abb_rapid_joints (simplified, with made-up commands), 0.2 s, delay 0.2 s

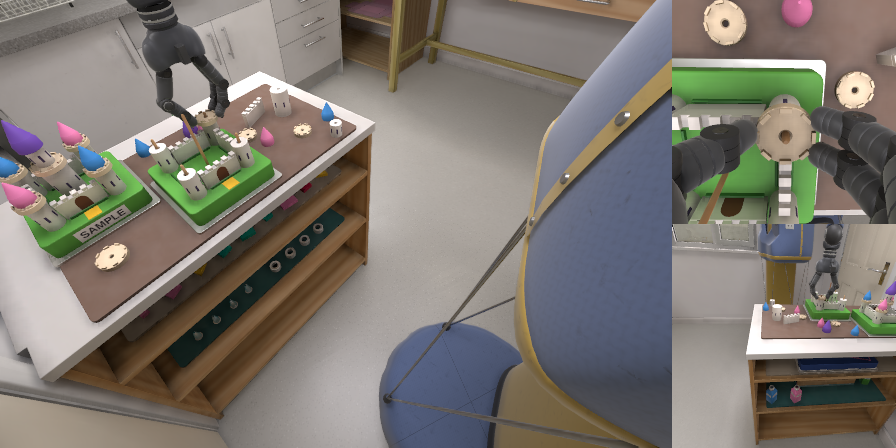R joints 103 26 -116 92 -70 10 -95, 824 -125 937, 0 -1 -100, -33 -94 1, 39, tips 0 -32 176, 15 29 178, -15 30 178. Torso joints 737. Camera 250 279 1305, 32 -52 -79, -89 -45 -6
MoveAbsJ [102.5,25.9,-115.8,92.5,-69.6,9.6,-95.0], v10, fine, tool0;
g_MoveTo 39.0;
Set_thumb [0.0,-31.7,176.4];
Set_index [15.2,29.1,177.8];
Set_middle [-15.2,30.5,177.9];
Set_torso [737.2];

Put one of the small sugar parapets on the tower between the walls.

g_MoveTo 44.3;
Set_thumb [0.0,-34.9,176.7];
Set_index [15.2,32.3,177.9];
Set_middle [-15.2,33.7,178.0];
